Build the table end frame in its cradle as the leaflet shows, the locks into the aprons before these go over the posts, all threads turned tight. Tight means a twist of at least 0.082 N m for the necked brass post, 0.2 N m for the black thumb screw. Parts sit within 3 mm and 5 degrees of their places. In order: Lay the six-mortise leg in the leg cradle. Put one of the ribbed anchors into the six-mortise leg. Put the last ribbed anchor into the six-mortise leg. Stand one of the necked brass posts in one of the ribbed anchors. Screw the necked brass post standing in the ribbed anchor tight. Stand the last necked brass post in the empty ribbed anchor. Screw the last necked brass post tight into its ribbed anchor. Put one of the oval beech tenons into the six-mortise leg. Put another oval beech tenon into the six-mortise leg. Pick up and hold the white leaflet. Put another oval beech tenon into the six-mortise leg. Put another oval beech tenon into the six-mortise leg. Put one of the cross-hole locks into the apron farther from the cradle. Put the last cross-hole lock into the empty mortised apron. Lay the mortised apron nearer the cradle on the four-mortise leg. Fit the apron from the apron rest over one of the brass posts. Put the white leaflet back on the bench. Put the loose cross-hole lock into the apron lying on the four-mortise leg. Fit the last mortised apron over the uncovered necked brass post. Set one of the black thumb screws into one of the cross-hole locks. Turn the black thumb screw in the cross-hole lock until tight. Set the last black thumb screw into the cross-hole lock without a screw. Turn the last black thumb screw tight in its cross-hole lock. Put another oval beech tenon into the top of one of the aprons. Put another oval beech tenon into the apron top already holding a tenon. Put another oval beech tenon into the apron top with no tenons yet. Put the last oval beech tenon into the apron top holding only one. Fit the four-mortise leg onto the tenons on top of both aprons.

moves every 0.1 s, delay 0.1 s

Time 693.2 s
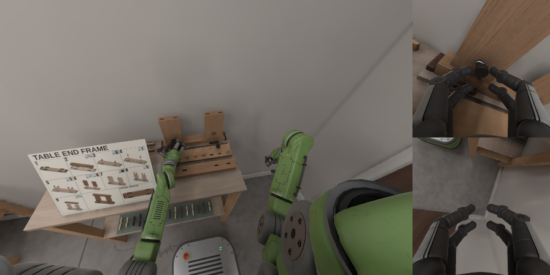C548 R589657342507599516457489590020t519482647i518518646m482518647r482482647e555623267 L457653376498521598580442514029t518522647i518478646m482477646r482522647e452640237

Lt500494499i500504500m500505500r500494499
Lt500499499i500504500m500505500r500495500
Li500499500m500504500
Lt500487495i500515494m500514494r500486494
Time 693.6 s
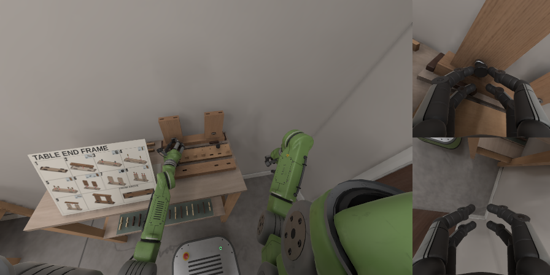C548 R589657342507599516457489590020t519482647i518518646m482518647r482482647e555623267 L457653375498521598580442514022t518519647i518481647m482483646r482516647e452640237

Lt500476490i500530486m500527486r500472485
Lt500470485i500539478m500534479r500466478
L499500499498499511500t500473486i500536480m500524486r500476485
L497501499494499531500t500474488i500535482m500521488r500479488
